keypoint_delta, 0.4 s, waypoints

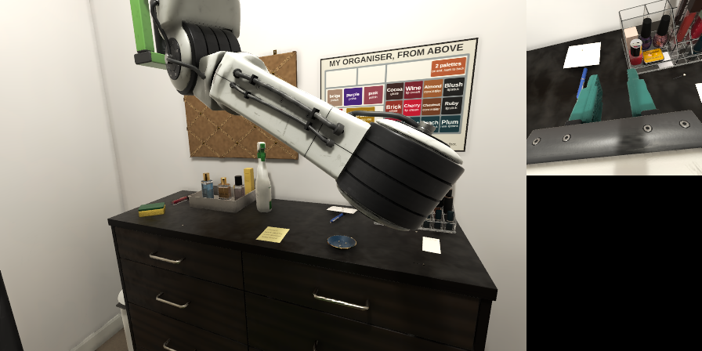R 286 232 762, 39 56 73, 89 0 -46, 36. Base. Camera 361, -1 22 98, 100 5 0

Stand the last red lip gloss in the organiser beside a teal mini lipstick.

R460481526492522484492522484 B500500500
